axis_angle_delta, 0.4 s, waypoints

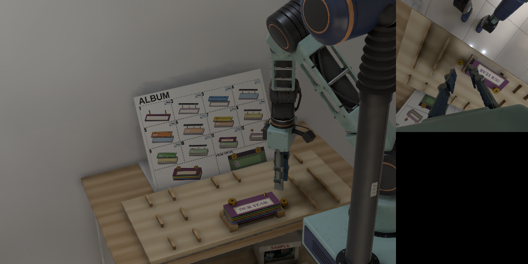R 407 59 113, 0 0 -100, -74 68 0, 36. Base. Camera -927 765 1214, 80 -28 -53, -36 -93 -5

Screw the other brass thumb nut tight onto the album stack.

position: -0.1 -1.0 -1.2; rotation: 0.00 0.00 1.00 40.6
base: 0.0 0.0 0.0
